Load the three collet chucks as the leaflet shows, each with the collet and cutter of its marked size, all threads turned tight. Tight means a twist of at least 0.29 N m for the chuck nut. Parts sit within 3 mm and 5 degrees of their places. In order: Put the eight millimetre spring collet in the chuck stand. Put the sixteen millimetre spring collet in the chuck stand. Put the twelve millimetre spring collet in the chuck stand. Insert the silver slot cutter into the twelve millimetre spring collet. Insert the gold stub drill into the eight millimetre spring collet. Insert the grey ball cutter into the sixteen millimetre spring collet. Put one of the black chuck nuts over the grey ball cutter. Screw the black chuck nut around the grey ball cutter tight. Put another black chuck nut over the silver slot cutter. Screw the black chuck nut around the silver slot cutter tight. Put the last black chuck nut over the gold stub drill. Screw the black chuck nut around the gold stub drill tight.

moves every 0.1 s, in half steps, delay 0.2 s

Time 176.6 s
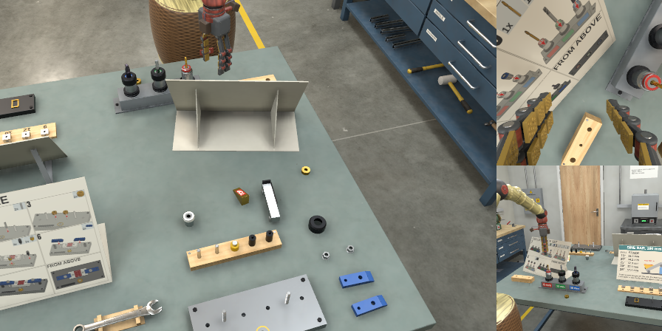C550 R482734557499600501427499569071e461620650

R498496504500500500500
hold
hold
B500503499
B499512497
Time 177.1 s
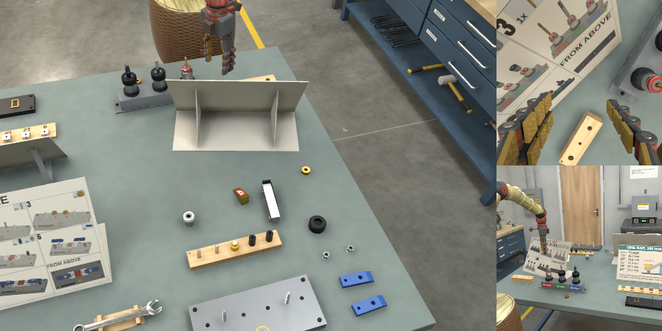C550 R484733556499600500424499565071e462620650

R500496502 B498524493
B498538488
B498549485
B497557483
B497562482
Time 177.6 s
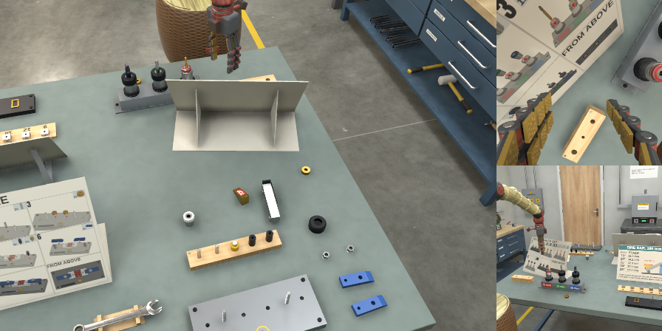C550 R490733560500600500426500567071e469620653

B497564481
B497562482
B497557483
B497549486
B498538489
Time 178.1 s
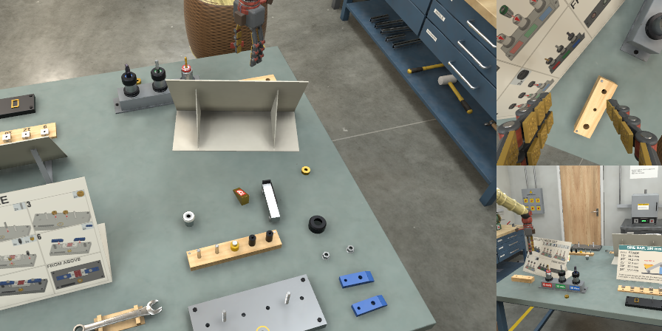C550 R509733570499600500430499572071e493620663

B498525493
B499512496
B499509497
B497516495
B495528491
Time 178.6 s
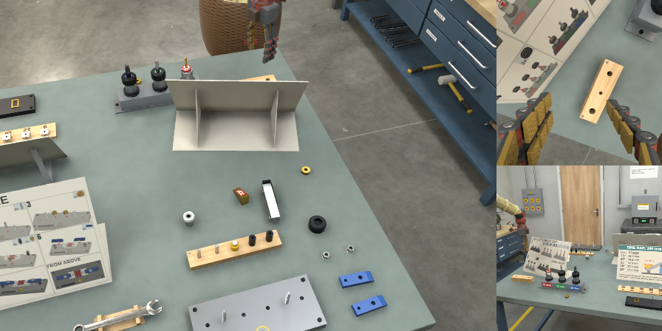C550 R518733574499600500433499574071e506620669

B493539487
B492549484
B490555481
B490559480
B490559480
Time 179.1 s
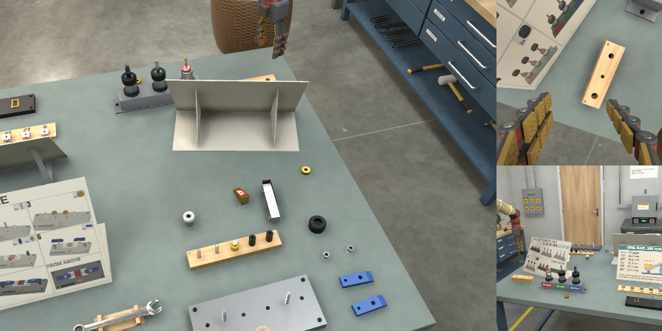C550 R530733582500600500436500577071e523620678

B490557482
B490551484
B492543486
B494532489
B496520493
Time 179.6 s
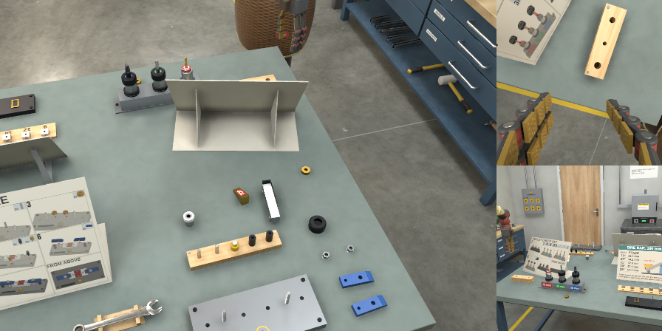C550 R545733591499600500441499581071e544620687

B499510497
B504508497
B510515494
B516527490
B522537487
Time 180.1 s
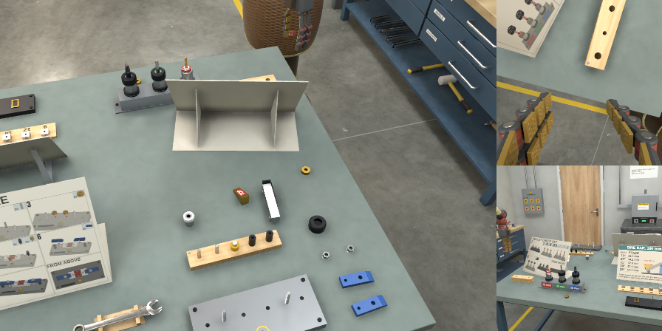C550 R547733592500600500442500582071e549620688

B528545484
B532552481
B535557479
B537559478
B537560479
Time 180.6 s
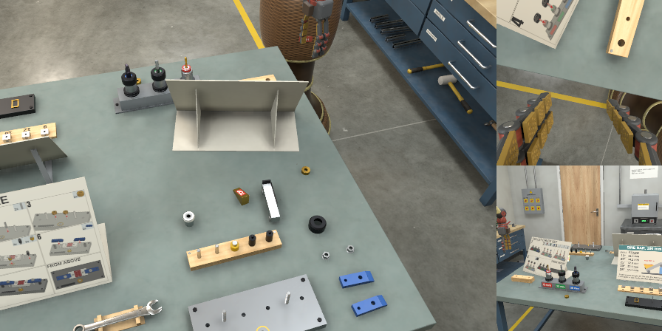C550 R563733582500600500447500585071e567620679

B536558479
B533555480
B530549482
B525542485
B520533488
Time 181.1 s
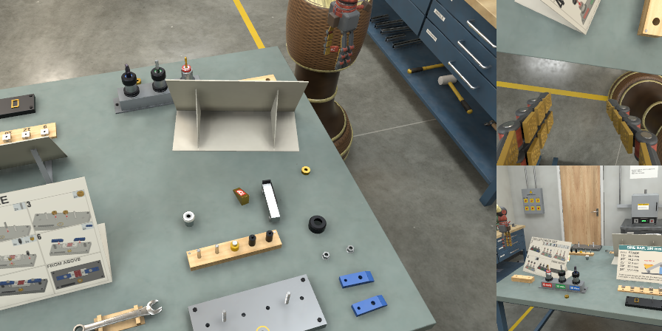C550 R581733567500600500453499588071e592620664

B514523492
B507512496
B503504499
B504502499
B508503497
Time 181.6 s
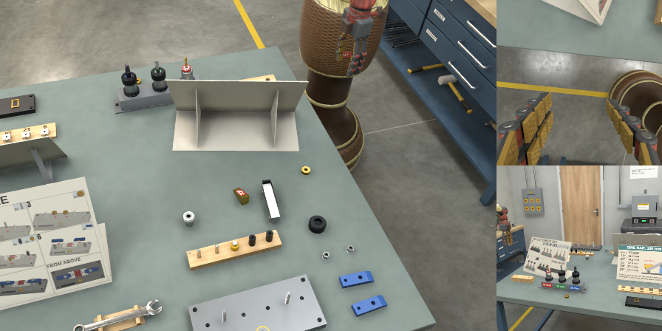C550 R588733560499600501456499590071e604620655

B512505495
B517506494
B521508493
B525510492
B528512491
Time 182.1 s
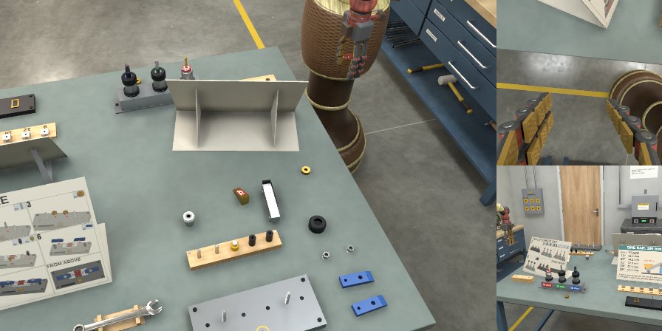C550 R588733555500600500457499590071e605620650

B531513489
B534514488
B537515488
B539516487
B540517486
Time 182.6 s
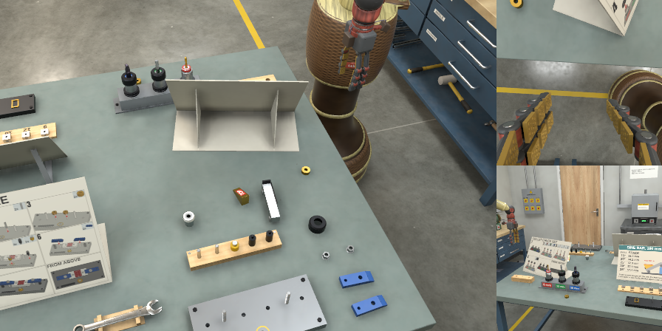C550 R588733541500600500460500592071e608620636

B542517486
B543517486
B543518486
B543518485
B543518485
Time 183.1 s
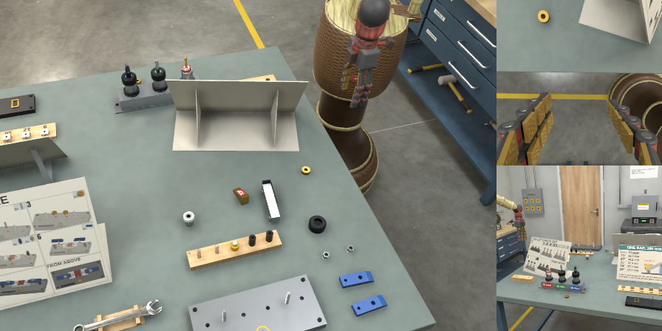C550 R587733521500600500465500594071e612620616

B542517486
B541517487
B539516487
B537515487
B534514488
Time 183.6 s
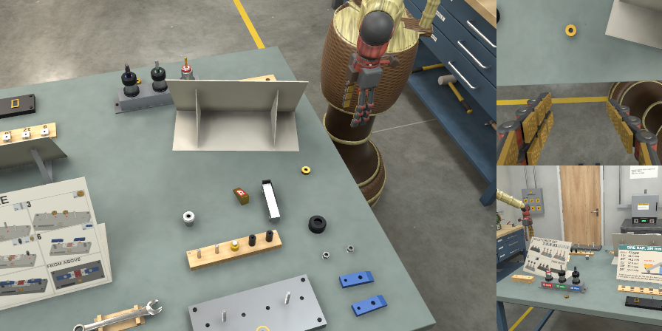C550 R585733499500600500470500595071e615620590

B532513489
B529512491
B525510492
B521509493
B517507494
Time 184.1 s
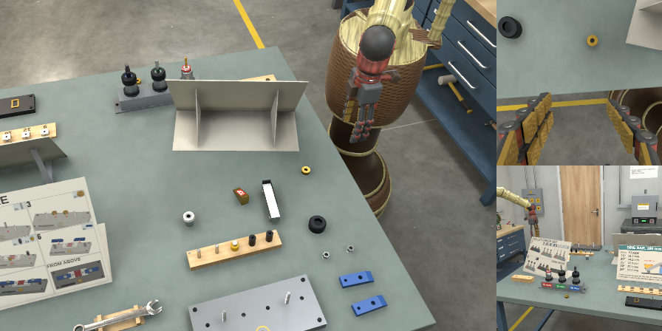C550 R583733486500600500473499596071e616620577

B513505495
B509504497
hold
hold
hold
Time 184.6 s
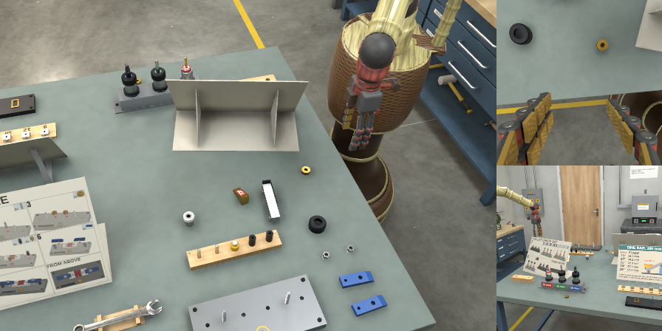C550 R581733479500600500475499597071e616620569

hold
hold
hold
hold
hold
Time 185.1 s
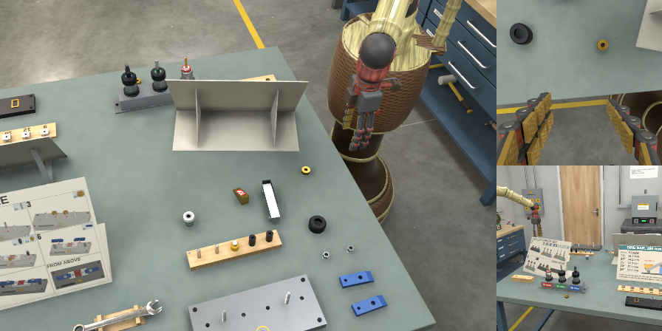C550 R581733479500600500475500597071e616620569

R498498501
R495504491500494500500
R489512478500486500500
R477526454500468500500
R465540435500450500500
R461548423500434500500
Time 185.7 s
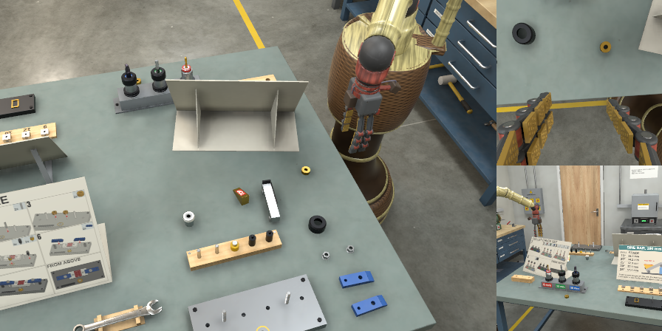C550 R580735477500600501471499596071e615622566

R459550422500424500500
R462548425497420500500
R463548429497420500500
R464550430496420501500
R466556432497420503500
